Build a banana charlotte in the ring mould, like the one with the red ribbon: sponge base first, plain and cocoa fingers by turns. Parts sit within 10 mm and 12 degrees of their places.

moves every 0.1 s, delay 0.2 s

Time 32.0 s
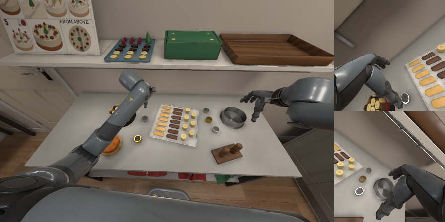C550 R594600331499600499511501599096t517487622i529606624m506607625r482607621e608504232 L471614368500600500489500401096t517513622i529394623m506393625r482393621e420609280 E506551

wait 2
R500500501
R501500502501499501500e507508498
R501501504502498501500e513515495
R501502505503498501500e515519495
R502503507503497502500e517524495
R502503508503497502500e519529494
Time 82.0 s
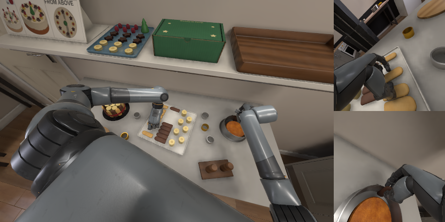C556 R611647338502600504546495589009t517534624i525559624m506559624r487540564e587610225 L479662334501600503523497597017t517477607i526430609m506456575r487459566e416581319 E530556

L497503492500500500500
L495503488
L493503486
L495502489500500500500
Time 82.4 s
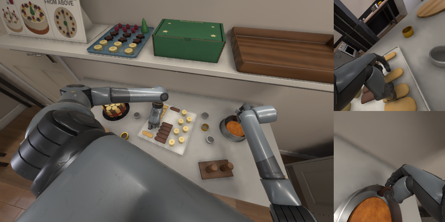C556 R611647338502600504546495589009t517534624i525559624m506559624r487540564e587610225 L478662332502600503523496597020t517479608i526430609m506456575r487459566e414581318 E530556

L498501495502500499500
L500501500505500498500t500499500
L501501502507500497500
hold
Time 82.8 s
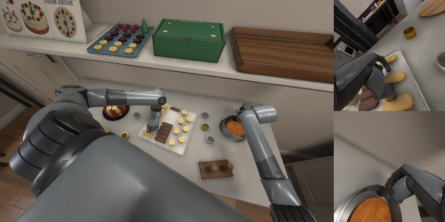C556 R611647338502600504546495589009t517534624i525559624m506559624r487540564e587610225 L477663329503600507523492597020t517480608i526430609m506456575r487459566e411579316 E530556

hold
L500501501i500499500
hold
hold
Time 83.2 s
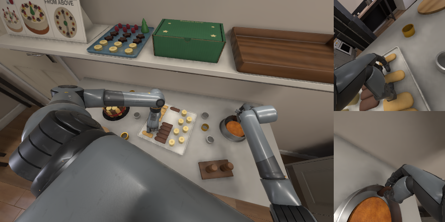C556 R611647338502600504546495589009t517534624i525559624m506559624r487540564e587610225 L477663330505599511523488597019t517479608i526430609m506456575r487459566e410579316 E530556

hold
Rt501502500i500499500 L499500502498502501500
Rt500499500i500499500m500499500 L498500504495505502500
Ri500501500m500501500 L498500504493507503500
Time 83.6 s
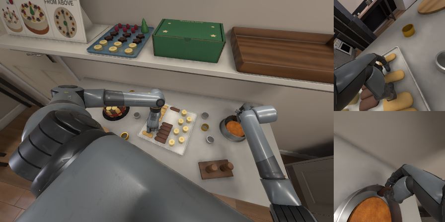C556 R611647338502600504546495589009t517534624i525559625m506559624r487540564e588610225 L477663330504600508525491596019t517479608i526429609m506456575r487459566e411579316 E530556

Rt500498500i500502500m500502500 L498500504493507504500
Rt500498500i500503500m500503500 L498502502t500499500
Rt500496500i500504500m500504500 L499505501498501501500
Rt500493500i501508500m500508500r500500502
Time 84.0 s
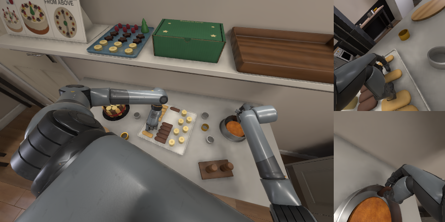C556 R611647338502600504546495589013t517532624i525561625m506561624r487540564e587610225 L476663331501600501532499595018t517478608i526429609m506456575r487459566e415581319 E530556

hold
Rr500500502 Lt500500499
hold
Rr500500501
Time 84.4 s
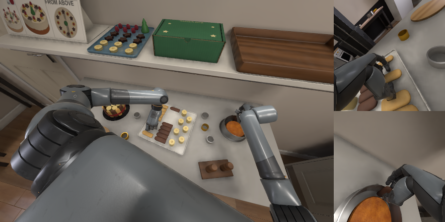C556 R611647338502600504546495589027t517525624i526569625m506569624r487540566e587610226 L476663332501600502532498595018t517478607i526429609m506456575r487459566e415581319 E530556

hold
hold
Lt501501501
hold
R500501502
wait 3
R501500501 Lt500495500i499505500
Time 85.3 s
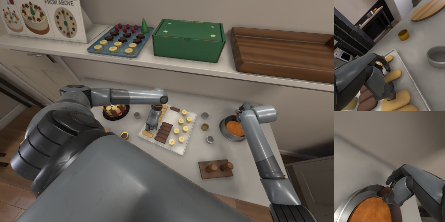C556 R611647338502600504546495589027t517525624i526569625m506569624r487540566e587610226 L476663332501600502533498595018t517478607i526429609m506456575r487459566e415581319 E530556

R501498501
R500489501 Li499505500
R498481501500500499500 Li499505500
R492479501500498496500 Li499505500
R483480500500496491500 Lt500496500i499505500
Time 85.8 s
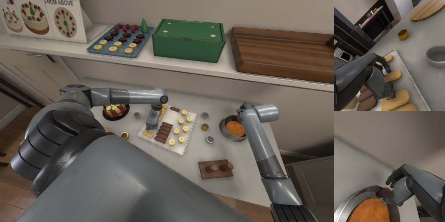C556 R610642338502600504546495589027t517525624i526569625m506569624r487540566e588609226 L476663332501600502532498595013t517476608i526435609m506456575r487459566e415581319 E530556

R467479499500492482500 Lt501499499i500501499
R454476498500488474500e499502496 Lm500500498r500500498
R447474498502487471500e499501498 Lm500500497r500500497
R446474498504486470500 Li500502499m500500497
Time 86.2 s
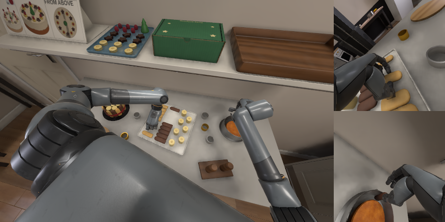C556 R595631338532594508530482594027t517525624i526569625m506569624r487540566e588610225 L476663332501600501532499595012t517475607i525437609m506456574r487459565e415581319 E530556

R446475497506486470500 L499504499t500499500m500500497r500500498
R446475497507486470500 L499501499
R446475497509486471500 L499493500
R447476496511486472500e502496508 L500484500
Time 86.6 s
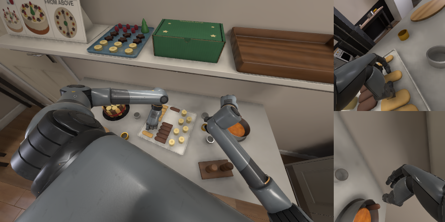C556 R573619336567569526498466594027t517525624i526569625m506569624r487540566e586610225 L476663331501600501532499595011t517475608i525437609m506456570r487459563e415581319 E530556

R449476495512485472500e504494510 L502479500499499501500
R450477495514485472500e503494512 L507479501498497502500
R453479496515487475500e502494514 L519483504494490505500
R458481497514488478500e502493516 L533485508490482509500
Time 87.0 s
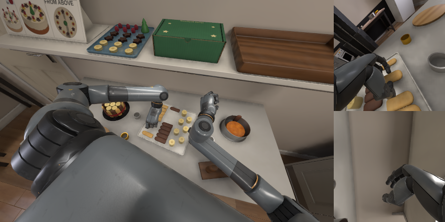C556 R554608335580535549467458584028t517525624i526569625m506569624r487540566e587608229 L477655331499600499531501595011t517475608i525437609m506456570r487459563e415578320 E530556

R472487499510491485500 L544483511486477511500
R486494501505495492500 L550480511482474511500e547505520
R495498501502498497500 L552476511480472509500e545497519
L551474511480471507500e540499513
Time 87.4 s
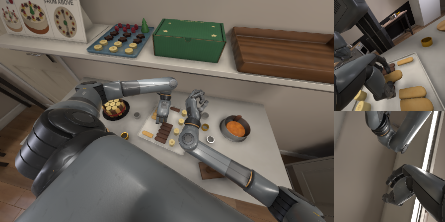C556 R540601334578508563446456572028t517525624i526569625m506569624r487540566e588606234 L494647334488596477497523597011t517475608i525437609m506456570r487459563e431582326 E530556

L549472511480472505500
L547470511480472503500
L547468511479471500500
L547467511479471498500
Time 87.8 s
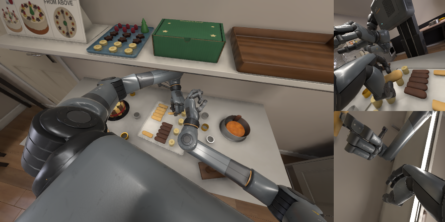C556 R540601335577507563446456571028t517525624i526569625m506569624r487540566e588606234 L516634338497583445456548576011t517475608i525437609m506456570r487459563e447582331 E530556

L547465510479471495500
L545463509480472493500
L543462509482473492500e492519486
L539463507484474491500e492525483
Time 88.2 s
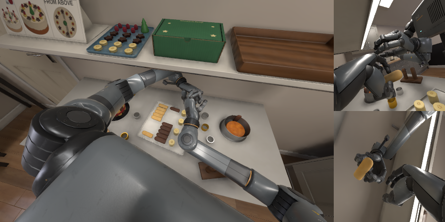C556 R540601335577507563446456571028t517525624i526569625m506569624r487540566e588606234 L538618341528562426436569534011t517475608i525438608m506456570r487459563e450585329 E530556

L526474505489481493500e493519486
L514485503494489496500t500498499i500502500r500500499
L506494502498495498500
R500500500
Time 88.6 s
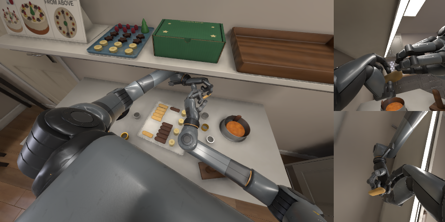C556 R540601335577507563446456571028t517525624i526569625m506569624r487540566e588606234 L552605344553544428438578503011t517474608i525437609m506456570r487459562e448593324 E530556

hold
hold
hold
hold
hold
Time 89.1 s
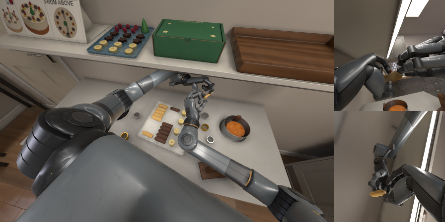C556 R540601335577507563446456571028t517525624i526569625m506569624r487540566e588606234 L552605344554544428438579502011t517474608i525437609m506456570r487459562e448593324 E530556

R500499499
hold
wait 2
R501501500498500496500t500502499i500498500m500498500
R502503501495500493500t500505499m500499500r500500499
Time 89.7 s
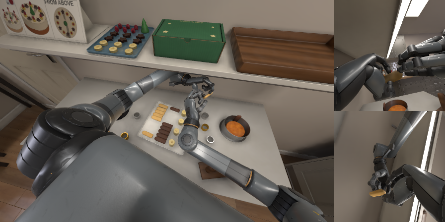C556 R540601334577507563445457572027t517525624i526569625m506569624r487540566e588606234 L552605344554544428438579502011t517474608i525437609m506456570r487459562e448593324 E530556

R503504501494499491500t500503500i500498500m500498500r500500501
R504504502494499491500t500501500r500500501
R507504506496500494500t500502500i500498500m500498500r500500499
R510503509498500498500t500499500i500499500m500500501r500500499
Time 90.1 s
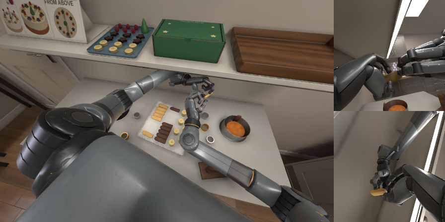C556 R541602335577503563440469574022t517528623i525567625m506567624r487540567e590605234 L552605344554544428438579502011t517474608i525437609m506456570r487459562e448593324 E530556

R509503508t500503500i500498500m500499500r500500499
R506502506t500501500m500498500r500500501
Rt500503499i500498499m500498499r500500499
Rt500499500i500499500m500499500r500500501
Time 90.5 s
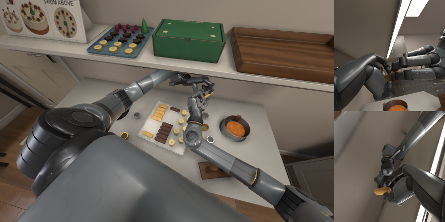C556 R545604338577503563440471574019t517530623i525565625m506566625r487540566e591604234 L552605344554544428438579502011t517474608i525437609m506456570r487459562e448593324 E530556

Ri500501500
hold
R501500500
hold
Rt500502500i500498500m500497500
Rt500504500i500496500m500495500
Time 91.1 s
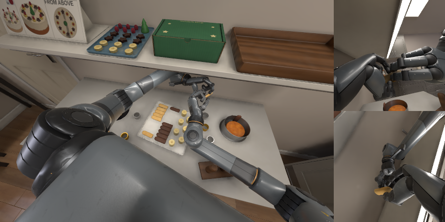C556 R545604339577503563440471574019t517529623i525565624m506565625r487540567e591603234 L552605344554544428438579502011t517474608i525437609m506456570r487459562e448593324 E530556

Rt500504500i500496500m500495500
Rt500504500i500496500m500495500
Rt500504500i500496500m500495500
Rt500499500i500495500m500495500
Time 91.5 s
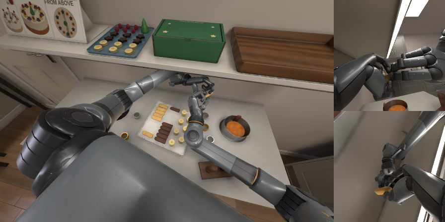C556 R545604339577503563440471574010t517533623i525561624m506559625r487540567e591603234 L552605344554544428438579502011t517474608i525437609m506456570r487459562e448593324 E530556

Ri500495500m500500499
Rt500504499i500499500m500498499r500500499
Ri500501499r500500498
Rr500500497 Lt501498500i500503499
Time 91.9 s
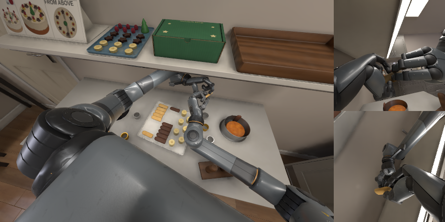C556 R545604339577503563440471574009t517531624i524557625m506557625r487540567e591603234 L552605344554544428438579502010t517473607i525438609m506456570r487459562e448593324 E530556

hold
hold
Ri500499500
Lt500499499i500502499
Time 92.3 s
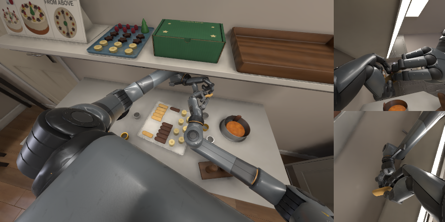C556 R545604339577503563440471575008t516533624i525559624m506558625r487540564e591603234 L552605344554544428438579502009t517473608i525439609m506456570r487459562e448593324 E530556

Lt500500499i500501500
Lt500501500i500499500
Lt500502501i500498500
Lt500503501i500497500
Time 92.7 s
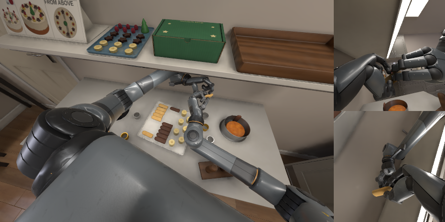C556 R545604339577503563440471575008t516533624i525558624m506558625r487540564e591604234 L552605344554544428438579502008t517473607i525439609m506456570r487459562e448593324 E530556

Lt500503500i500497500
Lt500506501i501493500m500500501r500500501
Lt500503500i501493500m500500503r500500503
Lm500500503r500500504
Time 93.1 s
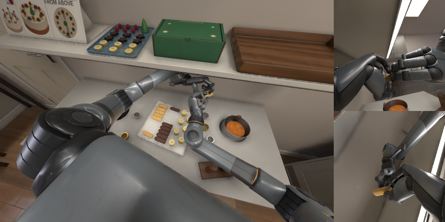C556 R545604339577503563440471574008t517533624i525559624m506557625r487540564e591603234 L552605344554544428438579502015t517477608i526434609m506456570r487459562e448593324 E530556

Lm500500503
Lr500500502
hold
R500500499 Lm500500501
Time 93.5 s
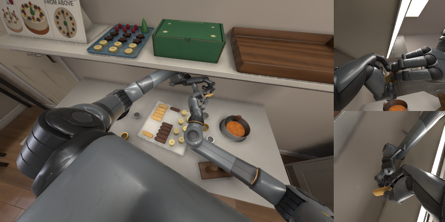C556 R545604339577503563440471574008t517533624i525559624m506557625r487540564e591603234 L552605344554544428438579502019t517478608i526429609m506456574r487459566e448593324 E530556

R499500496 L497498504
R499500492500501501500 L493497509
R505502489498504503500 L488500509502503501500
R514505490495508507500e498505492 L484506506506509503500
R529508494492515514500e494508493 L479517499511516506500
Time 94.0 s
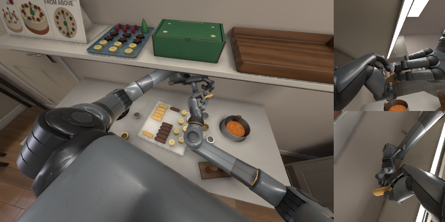C556 R545604336578504562441471575008t517533624i525559624m506557625r487540564e591605232 L550605346554545428438579503019t517478608i526429609m506456575r487459566e448592325 E530556

R541511499490521520500 L476527492516523508500
R548513501491524523500 L472531489519526508500
R551514501492525525500 L470532487521528507500
R551514500495524525500 L469533486522529504500
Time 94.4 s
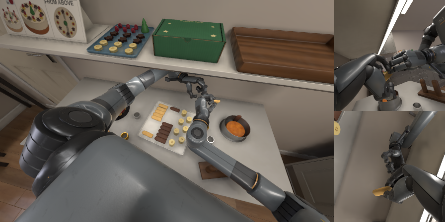C556 R559608334587530540468470590008t517533624i525559624m506557625r487540564e587609229 L539614345529562427437570534019t517478608i526429609m506456575r487459566e453586329 E530556

R551514500497524526500 L469534486522529502500e501494503
R552514500500525526500 L468534485522529500500e492496502
R553514500502525526500 L468534485522528497500e483494503
R553514500505525525500 L467534485521528495500e478496501
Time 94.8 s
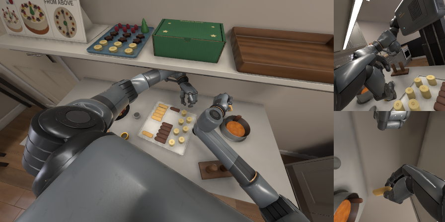C556 R584617332574567503520474594008t517533624i525559624m506557625r487540564e581612230 L523631339496586449462545580019t517478608i526429609m506456575r487459566e453584330 E530556

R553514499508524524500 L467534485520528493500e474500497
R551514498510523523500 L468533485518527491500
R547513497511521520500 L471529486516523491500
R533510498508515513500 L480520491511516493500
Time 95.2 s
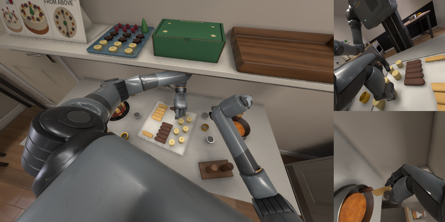C556 R604623331546588490556479580008t517533624i525559624m506557625r487540564e578612232 L510645335491597477498523597019t517478608i526429609m506456575r487459566e441584329 E530556

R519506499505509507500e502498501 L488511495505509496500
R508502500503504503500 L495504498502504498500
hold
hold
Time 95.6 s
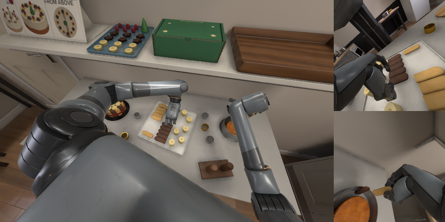C556 R615627331528596492574484565008t517533624i525559624m506557625r487540564e578612233 L502653332497600492521508598019t517478608i526429609m506456575r487459566e435584327 E530556

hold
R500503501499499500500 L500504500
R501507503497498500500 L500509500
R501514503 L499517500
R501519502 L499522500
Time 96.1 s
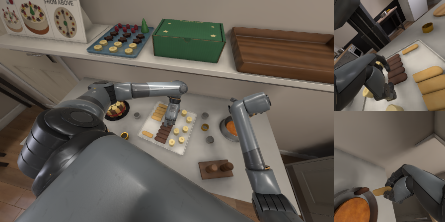C556 R616629331528596491573485566008t517533624i525559624m506557625r487540564e579612233 L502655332497600493521508597019t517478608i526429609m506456575r487459566e435585327 E530556

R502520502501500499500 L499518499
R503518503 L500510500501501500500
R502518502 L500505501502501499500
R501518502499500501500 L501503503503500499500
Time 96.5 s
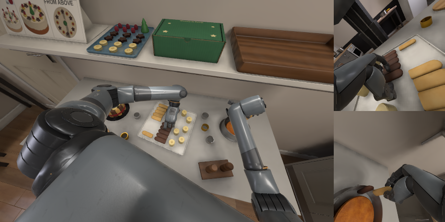C556 R617637333529595491573484567008t517533624i525559624m506557625r487540564e578613232 L502662332497600493522508597019t517478608i526430609m506456575r487459566e437588325 E530556

R500517503498500502500 L503503508503500499500
R500516503498500503500 L505503513503500498500
R501513503498500504500 L506502515
R501509502498500503500 L506502514
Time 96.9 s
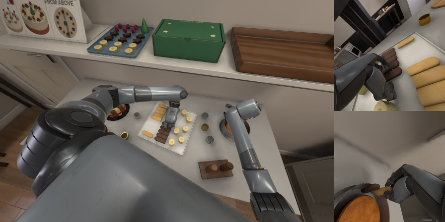C556 R617644334526596489573488567008t517533624i525559624m506557625r487540564e577613233 L503663336499600496522504597019t517478608i526429609m506456575r487459566e438588326 E530556

R500504501 L505500509500500500500
L502500503498500501500
L500501499495500502500
L499501498494500503500
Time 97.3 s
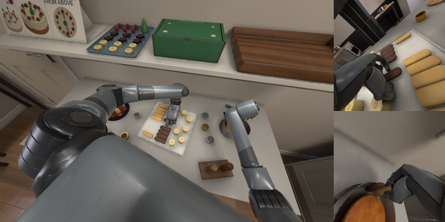C556 R617647334523596487574491567008t517533624i525559624m506557625r487540564e577612234 L505663339498600496522505597019t517478608i526429609m506456575r487459566e442588327 E530556

L499501499496500502500
L499501499498500501500
hold
hold
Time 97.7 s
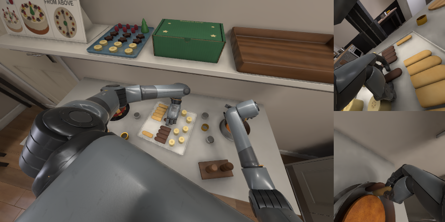C556 R617647334524596488574491567008t517533624i525559624m506557625r487540564e577612234 L504663339496599490522511597019t517478607i526429609m506456575r487459566e444588327 E530556

Rt501502500r500500499 L498503499506496498500t501497500i500503500
Rt500501500i500499500m500499500r500500499 L497503498511493496500t500495500i499505500
Rt500500499i500501500m500501500r500500501 L496502498508495497500i499505500
R500500500t500499500i500502500m500502500r500500501 Li499505500
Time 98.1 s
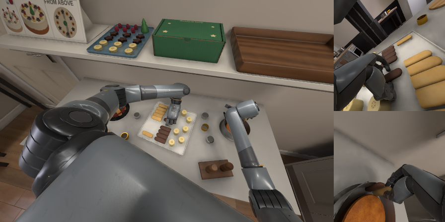C556 R617647334523596487574491567009t517532624i525558624m506557625r487540563e576612234 L504664339498600495518505598017t517477607i526431609m506456575r487459566e439588326 E530556

Rt500498500i500503500m500503500 Lt500502500i500501500
R501499500t500497500i500503500m500503500 Lt501501499i500501499m500500498r500500499
R500490500t500495500i501506500m500508500 Lm500500497r500500498
R498481500500499500500t500494500i501507500m500509499r500500502 Lt501498500i500502500m500500497r500500497
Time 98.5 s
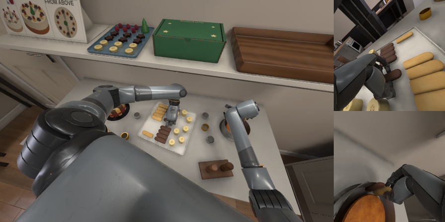C556 R617647334524596488574491567014t517530624i525561624m506560625r487540564e576612234 L504664339500600500515500599013t517476607i526435609m506456575r487459566e437588325 E530556

R491478500499496497500t500496500 Lt500498500m500500497r500500497
R482478500499492492500r500500502
R465477501499486484500e503503488
R449475500499479478500 L500498500
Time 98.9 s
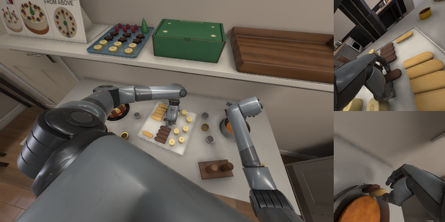C556 R613638334530595489569487572026t517525624i525568624m506569624r487540566e577612234 L504664339500600500515500599012t517474607i526435609m506456571r487459563e438588325 E530556

R441474499501476475500 L500490500
R439473499503475474500 L500481500
R440473498506475474500 L501478500500499500500
R441473498508475475500e514497487 L505480500498497501500
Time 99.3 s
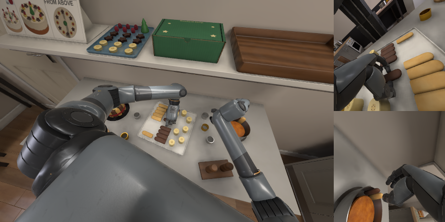C556 R591626334563577506532467589027t517525624i525568624m506569624r487540566e579614226 L504660339500600500515500599012t517474607i526435609m506456570r487459563e436586326 E530556

R441474497510474476500e517494490 L516483503493490504500
R442475498512474477500e517492494 L529484505488483506500
R446476499514475479500e517490498 L538482506484478508500
R451478499514477482500e516489503 L543478508481475507500
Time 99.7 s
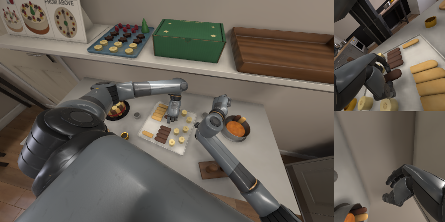C556 R569614335577551538489452587027t517525624i525568624m506569624r487540566e585612222 L509653339496600493504507600012t517474607i526435609m506456570r487459563e443585328 E530556

R465485499510484488500e512492504 L544474508479473505500
R480491499506491493500 L544471507478473503500
R492496500503495497500 L542468507478473501500
L542465507478472499500
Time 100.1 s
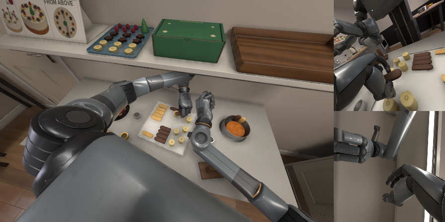C556 R549605335571524566454445570027t517525624i525568624m506569624r487540566e589609223 L529640341497591458462538584012t517474607i526435609m506456570r487459563e459585329 E530556

R500500501 L541462507479472496500e503500500
L540459507479473494500e495502499
R499499500 L538458506481474492500
L534461504483476492500
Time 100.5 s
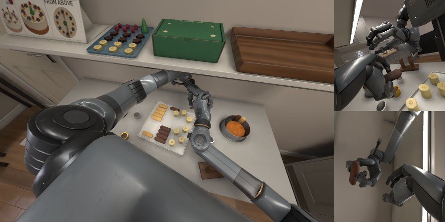C556 R549605335570523567452445568027t517525624i525568624m506569624r487540566e590608223 L549623343523572434436562546012t517474607i526435609m506456570r487459563e463585329 E530556

L523471503488482494500
L512484502494490496500
L505493501498495497500
hold
